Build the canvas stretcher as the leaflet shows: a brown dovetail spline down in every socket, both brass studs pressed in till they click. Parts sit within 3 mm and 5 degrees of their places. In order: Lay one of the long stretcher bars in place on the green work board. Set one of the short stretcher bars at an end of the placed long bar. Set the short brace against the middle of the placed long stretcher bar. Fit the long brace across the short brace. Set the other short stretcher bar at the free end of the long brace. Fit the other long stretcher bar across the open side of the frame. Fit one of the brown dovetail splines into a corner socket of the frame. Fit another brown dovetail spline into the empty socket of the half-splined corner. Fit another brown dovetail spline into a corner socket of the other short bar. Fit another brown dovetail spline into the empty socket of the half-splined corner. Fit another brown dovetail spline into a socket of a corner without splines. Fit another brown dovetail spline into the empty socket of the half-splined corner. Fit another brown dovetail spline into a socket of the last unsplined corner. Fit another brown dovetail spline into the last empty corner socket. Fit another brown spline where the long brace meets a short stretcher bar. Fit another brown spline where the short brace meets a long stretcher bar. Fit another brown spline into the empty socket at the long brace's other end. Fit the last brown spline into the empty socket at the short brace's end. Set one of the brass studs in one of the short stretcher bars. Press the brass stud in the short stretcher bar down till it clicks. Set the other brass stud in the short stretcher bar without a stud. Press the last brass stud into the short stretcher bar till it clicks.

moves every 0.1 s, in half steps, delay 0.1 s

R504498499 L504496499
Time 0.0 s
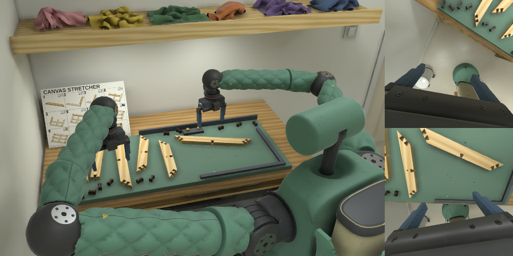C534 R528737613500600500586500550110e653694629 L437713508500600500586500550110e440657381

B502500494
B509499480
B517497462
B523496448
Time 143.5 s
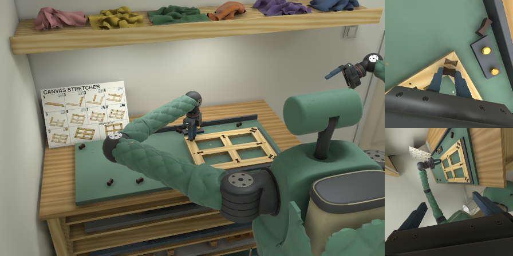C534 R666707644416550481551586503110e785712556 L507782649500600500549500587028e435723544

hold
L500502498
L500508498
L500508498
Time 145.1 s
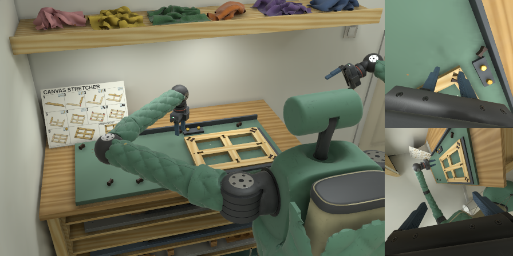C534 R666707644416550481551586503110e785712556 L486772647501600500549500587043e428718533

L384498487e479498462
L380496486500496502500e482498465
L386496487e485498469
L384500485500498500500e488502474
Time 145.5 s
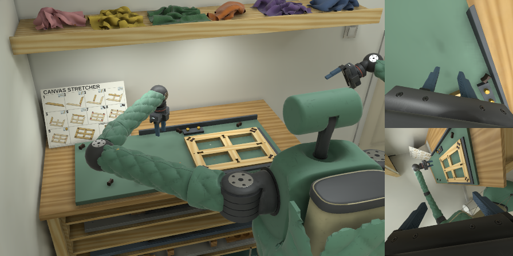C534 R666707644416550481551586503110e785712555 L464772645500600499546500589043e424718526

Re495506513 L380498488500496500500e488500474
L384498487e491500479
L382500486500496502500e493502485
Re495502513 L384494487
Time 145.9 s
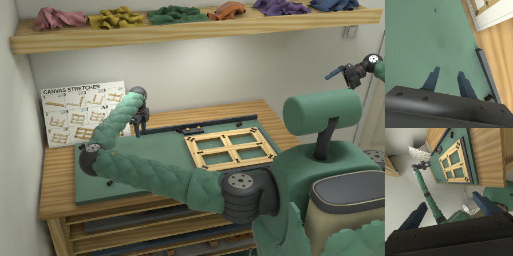C534 R666707644416550481551586503110e785713556 L437772642500600499544500590043e420717516

L384498485500498500500e498506490
L382494488502498500500e500506498
L384504485500496500500e502510502
L387498489500496502500e505500511
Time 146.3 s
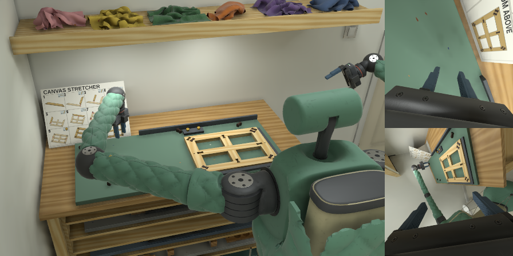C534 R666707644416550481551586503110e785711555 L415772640501600500543500590043e418717513

L384498487
L384496487500498502500
L386498485500496502500
L388500487
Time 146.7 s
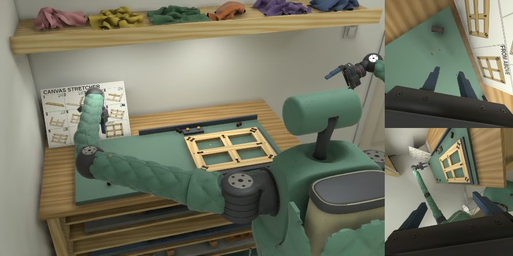C534 R666707644416550481551586503110e785712556 L391772638500600500541500591043e419716513

L393502488e518500545
L416510492
L441514493
L470512496
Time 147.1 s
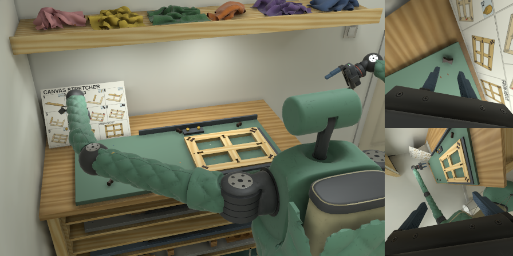C534 R666707644416550481551586503110e785712555 L370774636500600500540500592043e421716518

L491502496
hold
hold
hold
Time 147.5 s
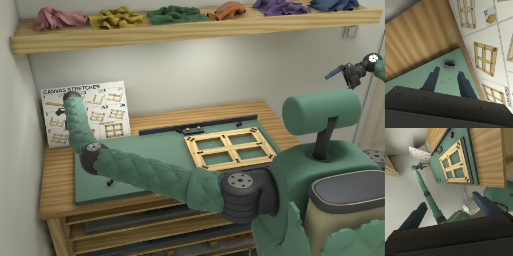C534 R666707644416550481551586503110e785712555 L368775635500600500540500592043e421717520

hold
L502498500
L502498502
hold
hold
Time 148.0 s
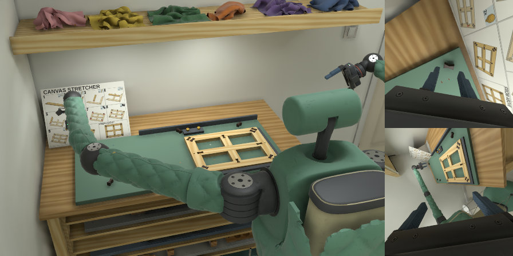C534 R666707644416550481551586503110e785712555 L368776636500600500540500592043e421717520

hold
L503518495
L503538495500498500500
L501548496
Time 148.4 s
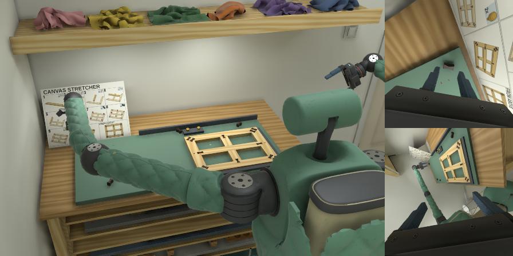C534 R666707644416550481551586503110e785712555 L368780635500600499540501592043e421719520

L502542498
L502524498
L502506498
hold
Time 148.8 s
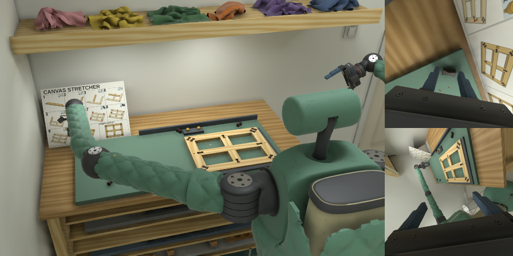C534 R666707644416550481551586503110e785712555 L368786636500600499539501592043e422722520

L502496498502500500474
hold
hold
hold
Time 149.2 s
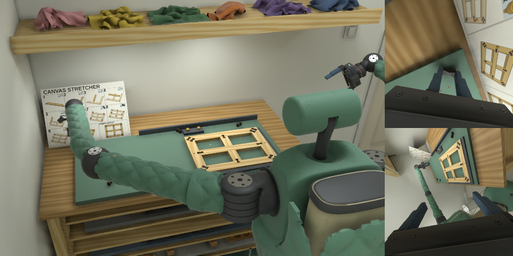C534 R666707644416550481551586503110e785712555 L368786635500600500539500592029e421722520

L502494498
L502468498
L508442498e504474518
L539432501
L576442507500502500500
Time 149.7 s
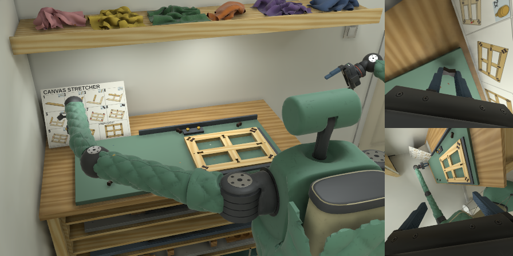C534 R666707644416550481551586503110e785712555 L369780636500600500539500592028e421719519

L601464512
L611484512498504498500
L616496513e503502503
L618498512500504498500
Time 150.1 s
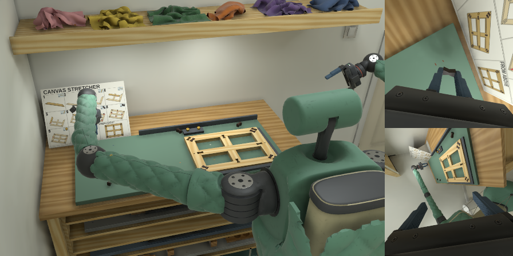C534 R666707644416550481551586503110e785712555 L387772638499600500541500591028e419717514

L615496511
L615496511502502498500
L616498513500504500500e510502526
L616498513500504500500e511498532
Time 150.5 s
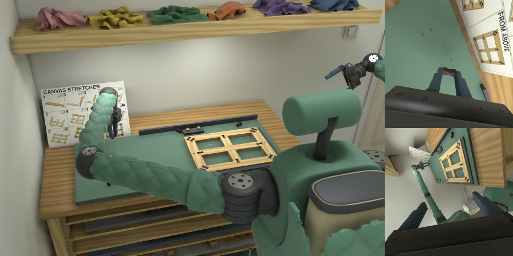C534 R666707644416550481551586503110e785712556 L412772641500600500542500591028e419717513

Re496502511 L618496514500504498500
L616498513e516512535
Re498492509 L613496511500504498500e518510541
L611504510
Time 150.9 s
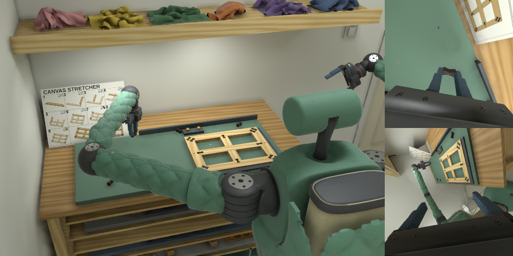C534 R666706644416550481551586503110e785711555 L437772644500600500545500589028e420716518

L614496513502504500500
L616496513
L613498511500504500500e527502553
L613496511
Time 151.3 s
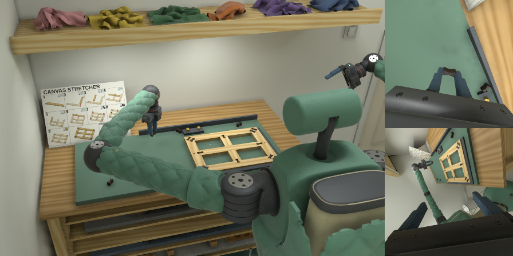C534 R666707644416550481551586503110e785712556 L460773646500600500547500588028e423718525

L611496510500502498500
L611498510500504498500
L607502510e539506563
L603506511e541508562
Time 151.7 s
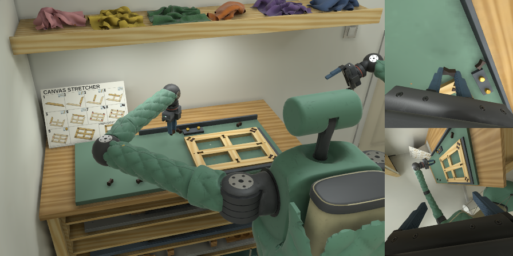C534 R666707644416550481551586503110e785712556 L484772649500600500549500587028e429718535

L577512507e534510550
L550520503
L522510499
L506502499
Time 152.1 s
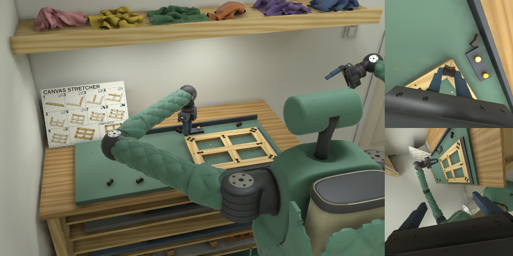C534 R666707644416550481551586503110e785712556 L502775651500600499550501587028e435719544

hold
hold
hold
hold
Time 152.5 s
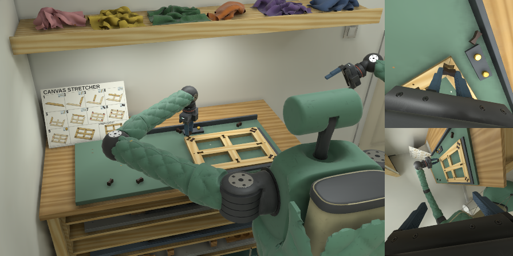C534 R666707644416550481551586503110e785712555 L503776651500600500550500587028e435720544

L497498497
hold
L497496497
hold
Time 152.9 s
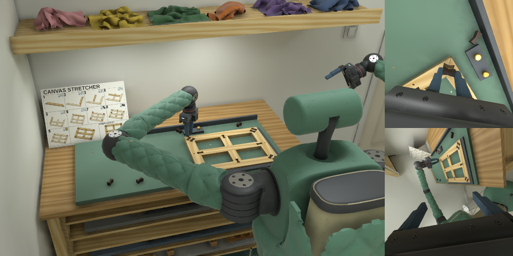C534 R666707644416550481551586503110e785712555 L503776651500600500550500587028e435720544

hold
hold
L497508497
L498516498502502500500
L498520498
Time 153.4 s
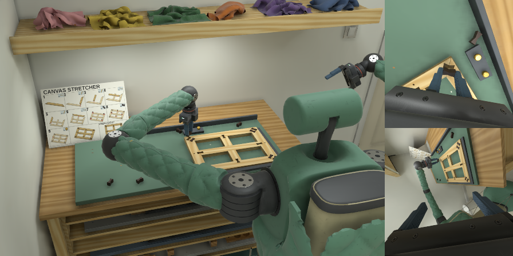C534 R666707644416550481551586503110e785712556 L502776651500600500550500587028e435720544

L498518498
L497516497
L499512496
L500506498
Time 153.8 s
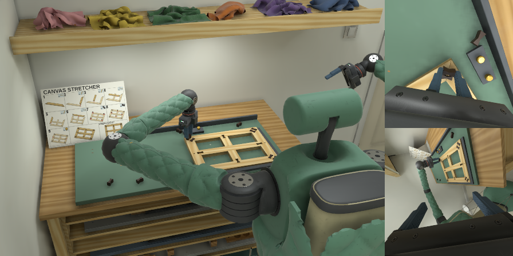C534 R666707644416550481551586503110e785712556 L502781651500600500550500586028e435722543

hold
hold
hold
L500504498
L500508498
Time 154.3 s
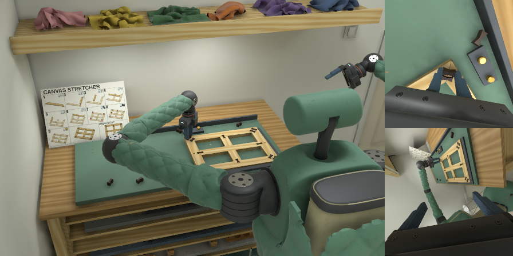C534 R666707644416550481551586503110e785712555 L502782651500600500550500586028e435723543

L499508496
L499502496500500500510
L500500498500500500508
hold
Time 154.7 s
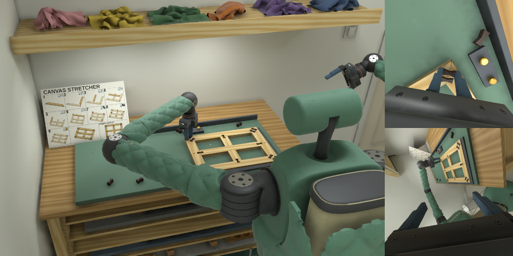C534 R666707644416550481551586503110e785712556 L502784651500600500550500586028e435724543

hold
L497492497
L497470495
L491448490500500500507e501478504
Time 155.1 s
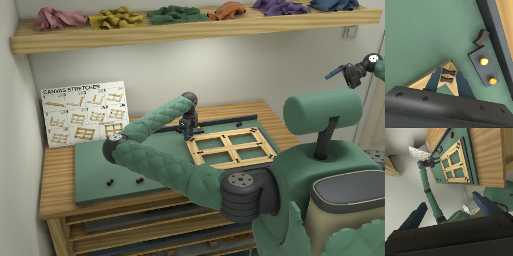C534 R666707644416550481551586503110e785712555 L502784651500600500550500586036e435724544

L468442468500498500500e483472477
L442454445500496500500
L424472429500494500500
L421486424500494500500
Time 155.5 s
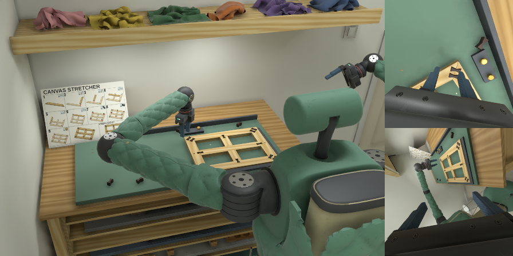C534 R666707644416550481551586503110e785712556 L496774645500600500549500587043e430719536

L421496424500494500500
L421498422500494500500e463498418
Re494506512 L423498423500494500500e467494417
L421498422498494500500e468498413
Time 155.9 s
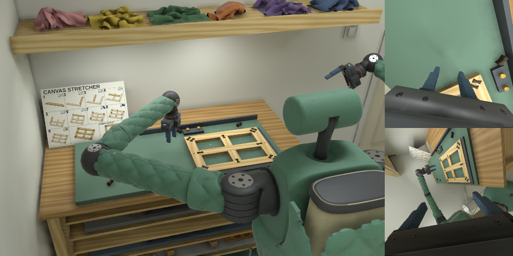C534 R666707644416550481551586503110e785711555 L480772630500600501545499589043e420718517

L421498424498494500500e473498416
L419496422500494500500
L421498424500494500500
L421498422500494500500
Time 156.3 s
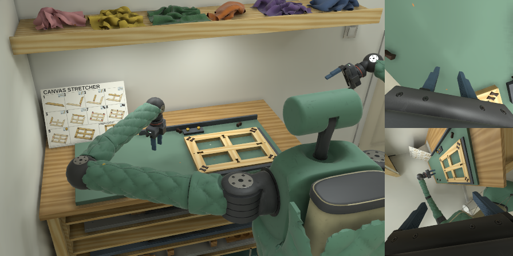C534 R666707644416550481551586503110e785712556 L463772614500600501541500591043e414717497

L421498424500494498500
L421498422498492498500
L421500422498492500500
L421498422500494500500
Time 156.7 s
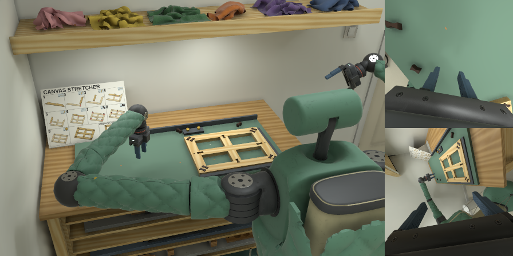C534 R666707644416550481551586503110e785712556 L444772596500600500536500593043e410716471

L421498422500494500500
L421498422500494500500
L423500425500494500500
L426502429
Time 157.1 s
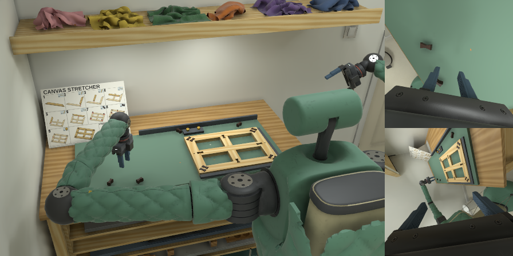C534 R666707644416550481551586503110e785712556 L427772579500600500532500595043e411715451

L444510445498498500500
L460516460
L481512480
hold
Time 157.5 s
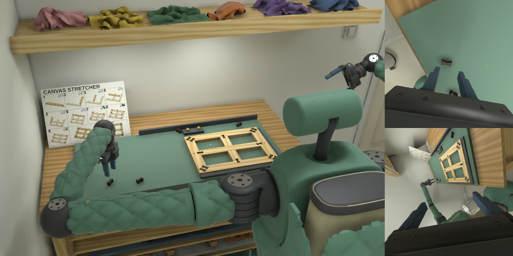C534 R666707644416550481551586503110e785712556 L416775569501600500531500595043e412714443

L502496498
L502496498
hold
hold
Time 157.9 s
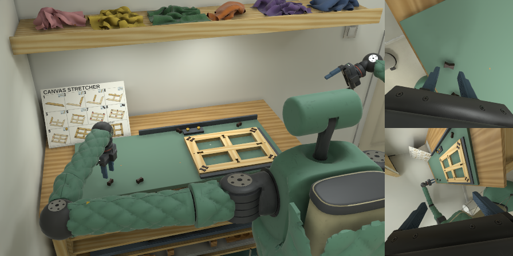C534 R666707644416550481551586503110e785712556 L416775569500600499531500595043e412714442

L502498500
L504498499
hold
hold
hold
